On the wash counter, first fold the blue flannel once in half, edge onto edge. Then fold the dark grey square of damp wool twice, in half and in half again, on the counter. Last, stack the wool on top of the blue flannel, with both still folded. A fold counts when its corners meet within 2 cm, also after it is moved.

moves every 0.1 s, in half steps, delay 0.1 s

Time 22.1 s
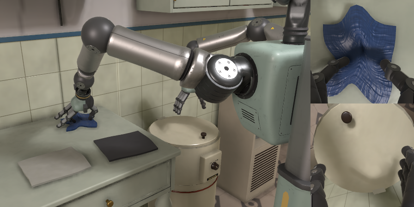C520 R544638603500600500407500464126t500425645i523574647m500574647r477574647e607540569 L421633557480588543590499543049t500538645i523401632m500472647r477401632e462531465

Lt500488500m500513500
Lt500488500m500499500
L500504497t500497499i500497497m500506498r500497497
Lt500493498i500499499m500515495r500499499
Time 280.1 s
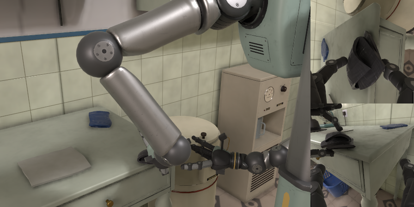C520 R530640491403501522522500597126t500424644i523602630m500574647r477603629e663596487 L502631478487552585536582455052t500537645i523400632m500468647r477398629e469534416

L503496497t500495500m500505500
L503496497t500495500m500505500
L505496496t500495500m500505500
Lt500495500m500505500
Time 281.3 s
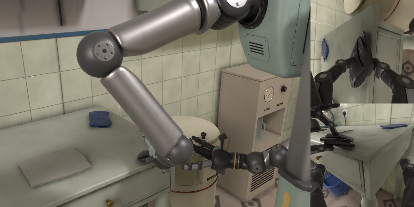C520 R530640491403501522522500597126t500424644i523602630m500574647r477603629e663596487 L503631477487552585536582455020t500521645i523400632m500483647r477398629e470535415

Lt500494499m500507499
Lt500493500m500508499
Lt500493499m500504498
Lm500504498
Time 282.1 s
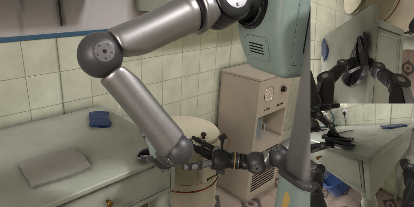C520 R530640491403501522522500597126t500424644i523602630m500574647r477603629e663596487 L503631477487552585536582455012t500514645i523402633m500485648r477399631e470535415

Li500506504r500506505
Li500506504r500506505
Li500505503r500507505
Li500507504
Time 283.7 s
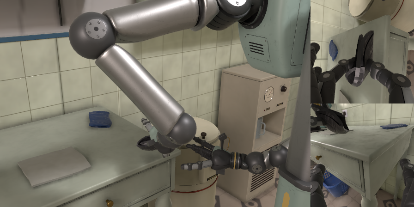C520 R530640491403501522522500597126t500424644i523602630m500574647r477603629e663596487 L503616476487552584536582455008t500512643i523422645m500487648r477419644e466525417

Lr500503501
hold
hold
L479490534500496500500
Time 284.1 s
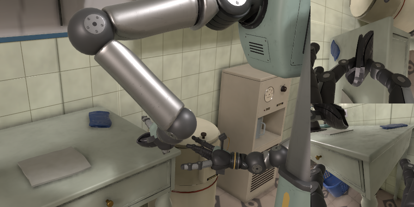C520 R530640491403501522522500597126t500424644i523602630m500574647r477603629e663596487 L503614476487552584536582455008t500512643i523422645m500487648r477422645e465523418

L455480568497492500500
L446476584497492500500
L446480584497492500500
L446482581497490500500
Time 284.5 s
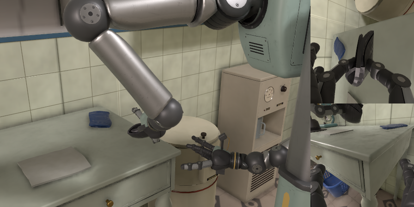C520 R530640491403501522522500597126t500424644i523602630m500574647r477603629e663596487 L492611492483554583539581456008t500512643i523422645m500487648r477422645e462514423

L446482581497490500500
L447484580498490501500
L445488580498490501500
L443492581497490500500
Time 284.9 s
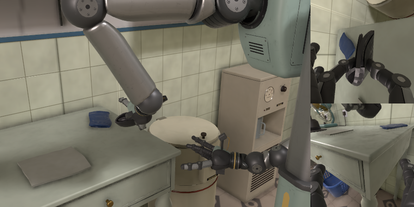C520 R530640491403501522522500597126t500424644i523602630m500574647r477603629e663596487 L480608510477555580542580457008t500512643i523422645m500486648r477422645e461509426

L443494581497492500500
L445496580497492500500
L445498577497492500500
L446500576497492500500
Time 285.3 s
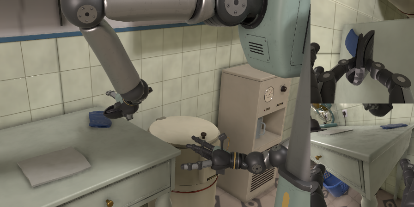C520 R530640491403501522522500597126t500424644i523602630m500574647r477603629e663596487 L467608528472557577545579458008t500512643i523422645m500486648r477422645e461510427

L446502576497492500500
L445502580497492500500
L445504577496492498500
L444508575496492498500
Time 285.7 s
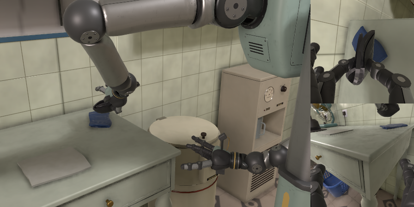C520 R530640491403501522522500597126t500424644i523602630m500574647r477603629e663596487 L455609543468558575547578459008t500512643i523422645m500487648r477422645e461518429

L445510574499492498500
L443512578499490498500
L450514570497492500500
L473520542
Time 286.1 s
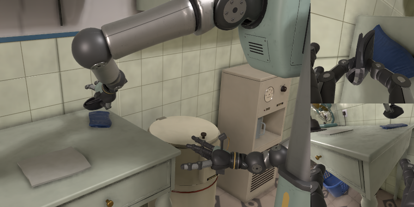C520 R530640491403501522522500597126t500424644i523602630m500574647r477603629e663596487 L441612562464560571551577461008t500512643i523422645m500487648r477422645e463539439

L495524512e504522517
L506528495
L506524492
L511524491
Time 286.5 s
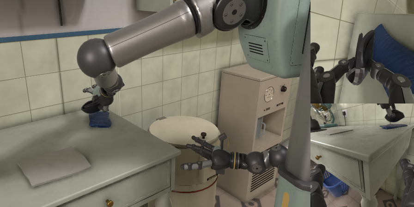C520 R530640491403501522522500597126t500424644i523602630m500574647r477603629e663596487 L440618563463560571551577461008t500512643i523422645m500487648r477422645e464543441

L513522491
L516524488
L519522486
L519520486
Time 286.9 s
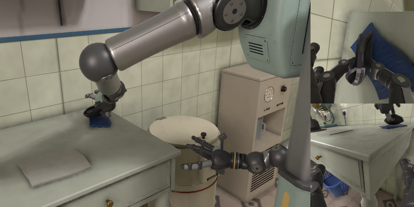C520 R530640491403501522522500597126t500424644i523602630m500574647r477603629e663596487 L443624561463560571551577461008t500512644i523422645m500487648r477422645e465545441

L516518488
L511512491
hold
hold
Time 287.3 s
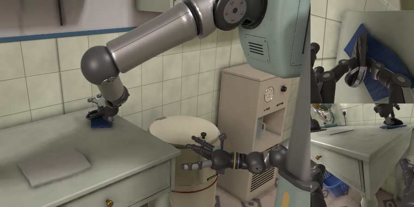C520 R530640491403501522522500597126t500424644i523602630m500574647r477603629e663596487 L445627560463560571551577461008t500513644i523422645m500487647r477422645e466546440

hold
L502496499t500492496i500498499m500519491r500498499
L502494499499498498500t500502499i500489494m500505496r500488494
L504492499t500513501i500483490m500490499r500482490
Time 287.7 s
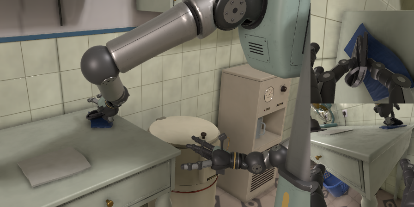C520 R530640491403501522522500597126t500424644i523602630m500574647r477603629e663596487 L445626560463561571551576461010t500515644i523419643m500486647r477419644e465546440

L506490498t500516501i500481488m500485500
L507488496t500516501i500484489m500484500r500487491
L509490495t500510500m500490500r500490492
L513492491t500504500m500496500
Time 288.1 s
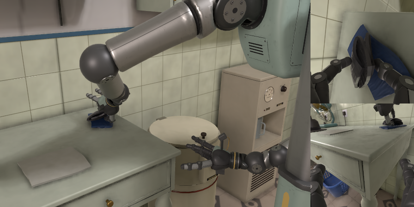C520 R530640491403501522522500597126t500424644i523602630m500574647r477603629e663596487 L446625559463561570552576461042t500530645i523398630m500471647r477401632e465545439

L519492486m500500499
L524494482m500501500r500499499
L528492481t500499500
L534488476
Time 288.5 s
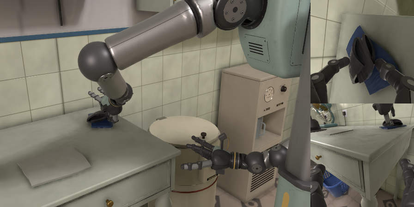C520 R530640491403501522522500597126t500424644i523602630m500574647r477603629e663596487 L451624556463561570552576461043t500531645i523397629m500471647r477398629e465543437

L540480470
L542466469
L543452470
L539440474
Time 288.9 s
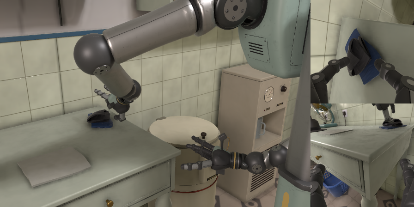C520 R530640491403501522522500597126t500424644i523602630m500574647r477603629e663596487 L459617549463561570552576461042t500531645i523397629m500471647r477398629e463535433

L530438479
L516462488
L507484496
hold
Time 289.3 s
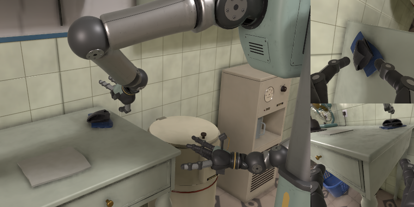C520 R530640491403501522522500597126t500424644i523602630m500574647r477603629e663596487 L463609546463561570552576461042t500531645i523397629m500471647r477398629e461528431

hold
L485494510499500498500t500502500m500499500
L469488522496500495500t500505500m500495500
L463488527495500494500t500508500m500492500
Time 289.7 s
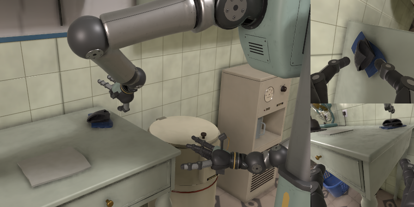C520 R530640491403501522522500597126t500424644i523602630m500574647r477603629e663596487 L460608549464562569553575460044t500532645i523397629m500470647r477398629e461527432

L461490526496500493500t500511500m500489500
L461492526496500493500t500512500m500488500
L463494524495500494500t500513500m500488500
L463496524495500494500t500513500m500488500
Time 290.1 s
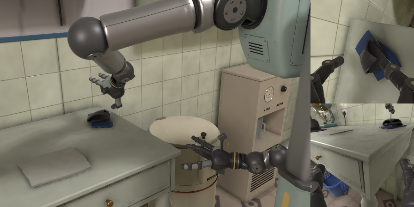C520 R530640491403501522522500597126t500424644i523602630m500574647r477603629e663596487 L450607555468567567557571458070t500544645i523397629m500457647r477398629e461529435

L466500524495500494500t500513500m500488500
L463502527496500495500m500491500e501522526
L464506526496500495500e501520528
L464508526496500495500
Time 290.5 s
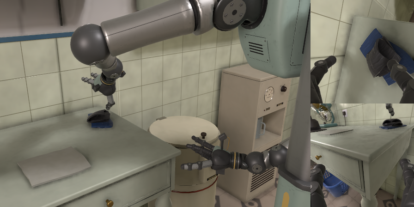C520 R530640491403501522522500597126t500424644i523602630m500574647r477603629e663596487 L442608561471570565560566455093t500556645i523397629m500445647r477398629e461534440

L469510522497500497500
L481506511499500498500
hold
L502496499
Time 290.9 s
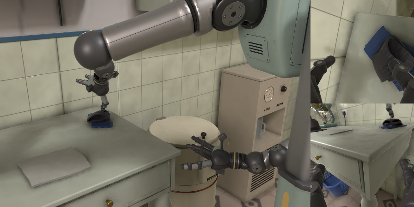C520 R529641491403501522522500597126t500424644i523602630m500574647r477603629e663596487 L437610564472572564561565454094t500556645i523397629m500445647r477398629e461537444

hold
hold
L500506500
L497512500499500498500
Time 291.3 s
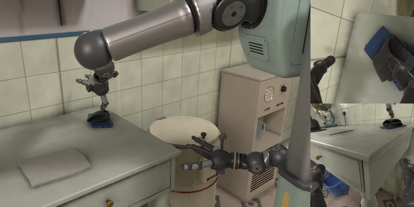C520 R530640491403501522522500597126t500424644i523602630m500574647r477603629e663596487 L437610564472572564561565454094t500557645i523397629m500445647r477398629e461538444

L497514500
L498514501
L502512499
L502510499
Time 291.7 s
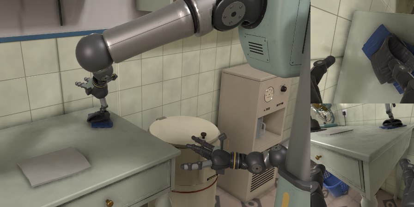C520 R530640491403501522522500597126t500424644i523602630m500574647r477603629e663596487 L436614564473572564561564454094t500557645i523397629m500445647r477398629e462540445

L503508497
L506506498
L510504496
L512504495
